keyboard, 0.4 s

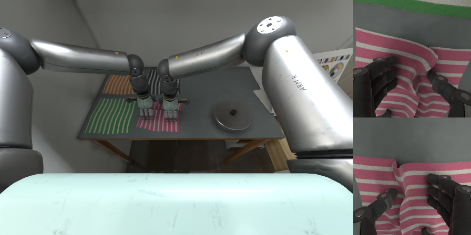R -30 577 383, 0 100 1, 1 1 -100, 50, tips 0 -34 145, 23 33 147, 0 33 147, -23 33 147. L -161 578 395, 0 100 -1, -1 1 100, 49, tips 0 34 145, 23 -33 147, 0 -33 147, -23 -33 147. Base. Head 0 58. Camera 1376, 0 85 53, 100 0 0

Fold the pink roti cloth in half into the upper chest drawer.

R> z28 thumb 0 -13 0 index 0 19 0 middle 0 18 0 ring 0 19 -1 L> z36 thumb 0 20 0 index 0 -20 0 middle 0 -20 0 ring 0 -20 0
